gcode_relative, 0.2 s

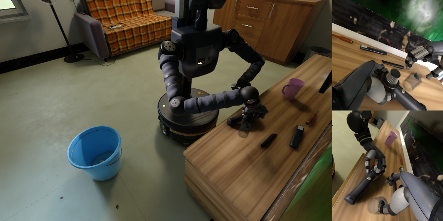R 530 17 561, 0 0 -100, 8 100 0, 65, tips 15 7 124, 24 87 126, 6 87 126, -10 40 66, -21 39 60. L 476 103 505, 44 -75 -50, -86 -51 0, 46, tips 14 -14 124, 21 -74 126, 4 -76 125, -12 -74 122, -27 -72 109. Base. Camera 858 -634 1171, -66 32 -68, 46 89 -2

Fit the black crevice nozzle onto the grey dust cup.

T1 G91 G1 X12.1 Y-19.1 Z-3.4 A0.1 B0.1 C3.6 S71.7
T2 G91 G1 X0.0 Y0.0 Z0.0 A0.0 B0.0 C0.0 S30.6
